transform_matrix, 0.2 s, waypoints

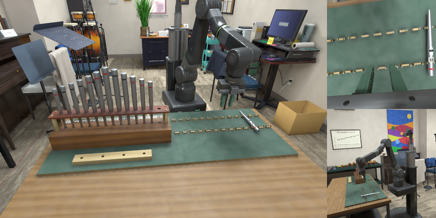R 525 38 141, -15 1 -99, 16 99 -1, 28. Base. Camera 1214 -416 541, -85 19 -48, 22 98 0
matrix: -0.976 0.158 -0.152 0.525 0.158 0.987 0.015 0.038 0.153 -0.010 -0.988 0.141; gripper: 0.028
base: 0.000 0.000 0.000

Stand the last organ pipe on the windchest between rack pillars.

matrix: -0.939 0.148 -0.310 0.536 0.139 0.989 0.052 0.084 0.315 0.005 -0.949 0.130
